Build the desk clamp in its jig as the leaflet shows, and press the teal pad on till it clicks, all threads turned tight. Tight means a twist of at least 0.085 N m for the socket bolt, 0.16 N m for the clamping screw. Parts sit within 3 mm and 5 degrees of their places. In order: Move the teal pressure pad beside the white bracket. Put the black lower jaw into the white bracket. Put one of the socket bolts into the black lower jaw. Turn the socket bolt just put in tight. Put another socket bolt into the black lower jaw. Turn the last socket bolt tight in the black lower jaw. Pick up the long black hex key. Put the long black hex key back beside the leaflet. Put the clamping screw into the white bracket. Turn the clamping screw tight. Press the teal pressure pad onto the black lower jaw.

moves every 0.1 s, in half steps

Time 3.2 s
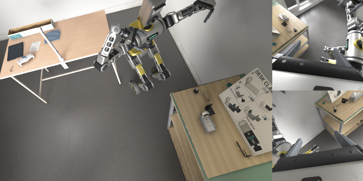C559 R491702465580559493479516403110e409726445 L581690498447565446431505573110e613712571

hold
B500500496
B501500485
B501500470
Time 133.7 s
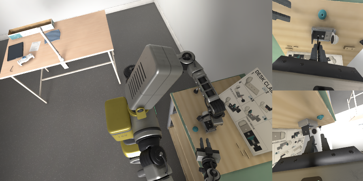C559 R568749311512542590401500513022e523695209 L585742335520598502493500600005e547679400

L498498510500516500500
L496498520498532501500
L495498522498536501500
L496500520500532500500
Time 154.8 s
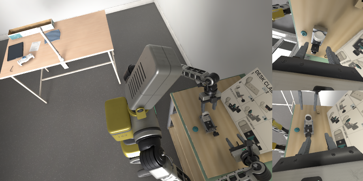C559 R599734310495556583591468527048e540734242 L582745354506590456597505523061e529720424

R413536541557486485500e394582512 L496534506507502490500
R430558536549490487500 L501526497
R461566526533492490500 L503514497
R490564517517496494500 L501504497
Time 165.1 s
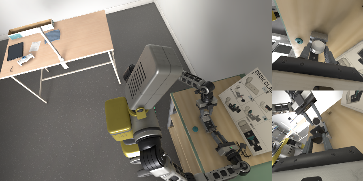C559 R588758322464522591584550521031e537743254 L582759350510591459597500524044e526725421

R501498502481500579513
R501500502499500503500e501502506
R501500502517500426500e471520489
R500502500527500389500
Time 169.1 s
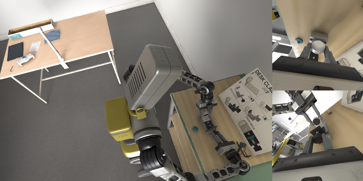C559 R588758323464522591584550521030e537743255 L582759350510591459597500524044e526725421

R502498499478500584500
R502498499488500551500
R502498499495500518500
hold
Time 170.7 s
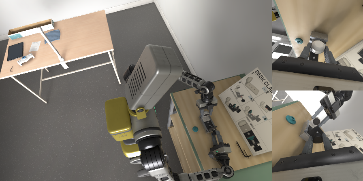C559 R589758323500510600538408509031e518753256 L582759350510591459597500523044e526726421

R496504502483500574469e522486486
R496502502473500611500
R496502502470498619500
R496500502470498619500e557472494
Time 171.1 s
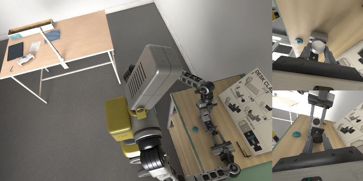C559 R589758323485524596591465522031e525749253 L582759350510591459597500524044e526725421

R496500500470500619500
R496498502469500617500
R498496501470498614500
R498496501474498604500
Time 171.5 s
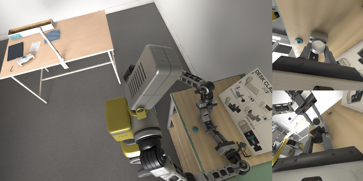C559 R588758323464522591584550521031e537743254 L582759350510591459597500524044e526726421

R500498500480498577513
R501498502499500503500e503500507
R501502502517500426500e471518489
R500504500527500389500
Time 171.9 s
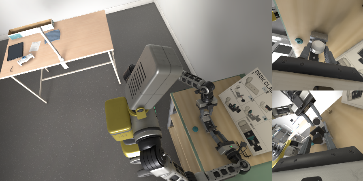C559 R588758323467524591590538523044e538743256 L582759350510591459597500523044e526725421

R504502498528500382500
R502500499528500382500
R502500499528500382500e443532499
R503502501529500384500
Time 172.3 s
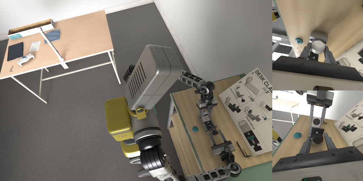C559 R589758323489523597585451521044e526748253 L582759350510591459597500523044e526726421

R501500502530500386500
R500500500526500396500
R500500500519500421460
R501500502500500496460
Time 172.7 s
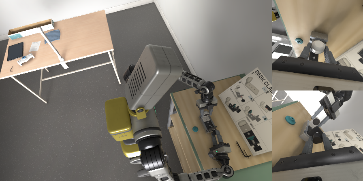C559 R589758323500510600538408509031e518753256 L582759350510591459597500523044e526726421

R498504501481498574469e524486485
R498504501471498612500
R496504500470498619500
R496502500470498619500
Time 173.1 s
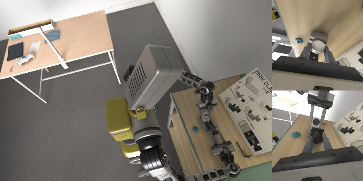C559 R589758323486523596591465522031e525749253 L582759350510591459597500523044e526726421

R496500500469498617500
R496500502469498617500e556472517
R496498502470498614500
R498498501474498604500
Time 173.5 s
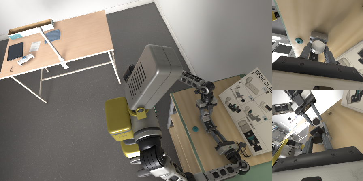C559 R588758323465522591584550521031e537743255 L582759350510591459597500524044e526726421

R498496501480498577513
R500498500499498503500
R500500500517498426500
R502502499525500390500e453526479
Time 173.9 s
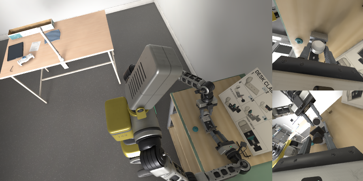C559 R588758323467524591590538523044e538742255 L582759350510591459597500523044e526725421

R503502501528500382500
R503502501528500382500
R502500499528500382500
R502500499531500383500
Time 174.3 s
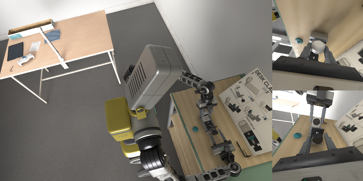C559 R589758323489523597585451521044e526748252 L582759350510591459597500523044e526726421

R503500501530500386500e449530523
R501500502526500396500
R500500500518500422460
R500500500500500496460
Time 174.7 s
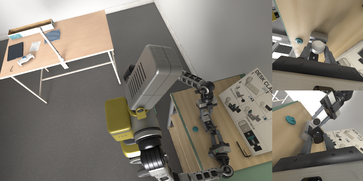C559 R589757323501510599538408509031e518753257 L582759350510591459597500523044e526726421

R500500500482500572461
R496504502473498611500e543476479
R496504500471498620500
R496502500470498619500
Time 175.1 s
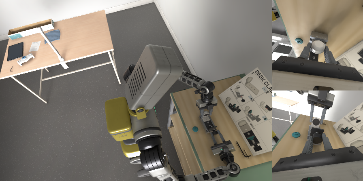C559 R589758323486524596591465522031e525749253 L582759350510591459597500523044e526726421

R496500500470498619500
R496500502470498619500e558472516
R498498501470498614500
R498498501473498602500
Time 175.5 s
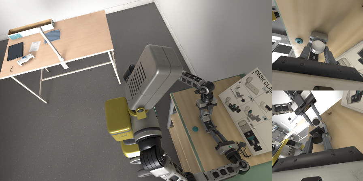C559 R588758323465522591584550521031e537743255 L582759350510591459597500524044e526726421

R498498501477498587500
R500498500486498552500
R500498500
hold
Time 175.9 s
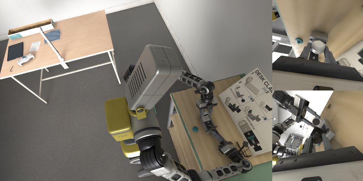C559 R588758323458517589564575516031e541740258 L582759350510591459597500524044e526726421

hold
R500498500513500450513
R502498499524500402500e462520480
R500502500527500385500
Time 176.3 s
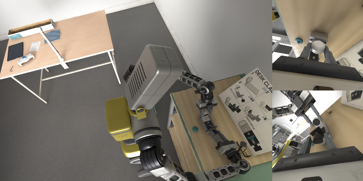C559 R588758323468524592590537522044e537743255 L582759350510591459597500523044e526725421

R500502500527500385500
R502502499528500382500
R502500499528498382500
R503500501529498384500e447532513
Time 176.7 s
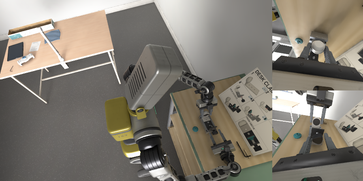C559 R589758323489523597585451521044e526748252 L582759350510591459597500523044e526725421

R503500501528500387500
R501500502526500396500
R500500500519500419460
R500500500500500496460
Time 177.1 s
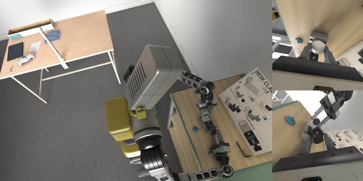C559 R589757324501510599538408509031e518753256 L582759350510591459597500523044e526726421

R500500500483500574460e526484484
R498504501473498611490
R496502502472498618490
R496502502470498619490
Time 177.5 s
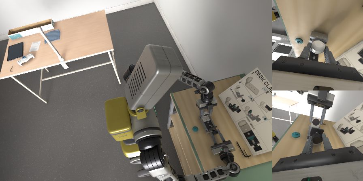C559 R589758324486524596591465522030e525749253 L582759350510591459597500523044e526725421

R496500502470498619500e557472505
R496500502472498618500
R498498501471498616500
R498498501474498604500
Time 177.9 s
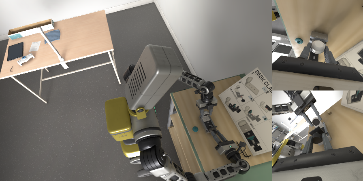C559 R588758324464522591584551521030e537743255 L582759350510591459597500524044e526726421

R498496501480498577513
R500498500499500503500
R500498500517500426500e470516487
R499502498527500389500
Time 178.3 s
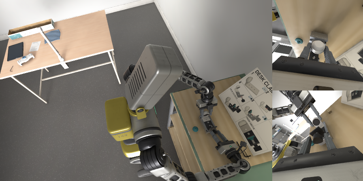C559 R588758324468524592590538522043e538742255 L582759350510591459597500523044e526725421

R500500500528500382500
R503502501528500382500
R503500501528500382500
R503500501528500382500e446532511
